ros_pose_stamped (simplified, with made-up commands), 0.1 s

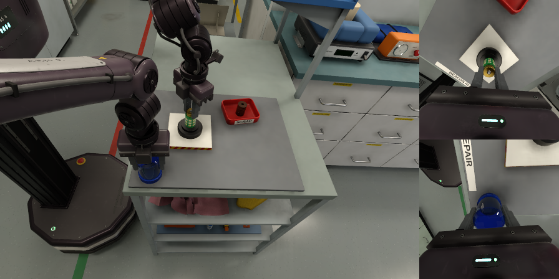R 428 -190 907, 0 0 -100, 100 9 0, 57. L 528 -30 959, 0 0 -100, 67 -74 0, 24. Base. Camera 530 -503 1436, 9 61 -79, 99 0 11
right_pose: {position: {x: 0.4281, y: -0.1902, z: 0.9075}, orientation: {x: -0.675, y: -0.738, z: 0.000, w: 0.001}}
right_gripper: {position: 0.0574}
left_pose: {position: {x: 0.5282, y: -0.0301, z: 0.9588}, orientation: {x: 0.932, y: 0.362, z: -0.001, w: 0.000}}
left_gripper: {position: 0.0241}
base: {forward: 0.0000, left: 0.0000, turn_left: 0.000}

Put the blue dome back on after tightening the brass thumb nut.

right_pose: {position: {x: 0.4280, y: -0.1901, z: 0.9070}, orientation: {x: -0.674, y: -0.738, z: 0.000, w: 0.001}}
right_gripper: {position: 0.0494}
left_pose: {position: {x: 0.5286, y: -0.0305, z: 0.9591}, orientation: {x: 0.935, y: 0.355, z: -0.001, w: 0.000}}
left_gripper: {position: 0.0441}
base: {forward: 0.0000, left: 0.0001, turn_left: 0.000}
